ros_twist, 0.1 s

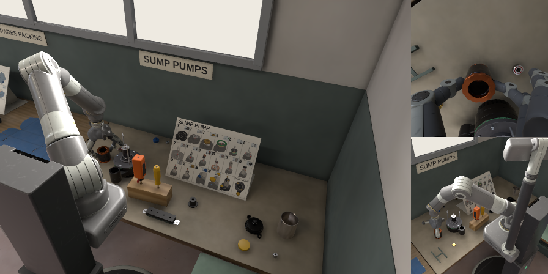R 507 321 49, 0 0 -100, 88 -47 0, 55, tips 0 -41 168, 30 109 168, 0 36 166, -30 109 169. Base. Camera -397 -571 1029, 76 28 -59, 37 -93 4

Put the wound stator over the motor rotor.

twist: {linear: {x: -0.001, y: 0.002, z: 0.028}, angular: {x: 0.00, y: 0.00, z: 0.00}}
gripper: {position: 0.040}
thumb: {thumb_x: 0.000, thumb_y: 0.000, thumb_z: 0.000}
index: {index_x: 0.000, index_y: -0.026, index_z: 0.016}
middle: {middle_x: 0.000, middle_y: 0.000, middle_z: 0.000}
ring: {ring_x: 0.000, ring_y: -0.027, ring_z: 0.016}
cmd_vel: {linear: {x: 0.000, y: 0.000}, angular: {z: 0.00}}
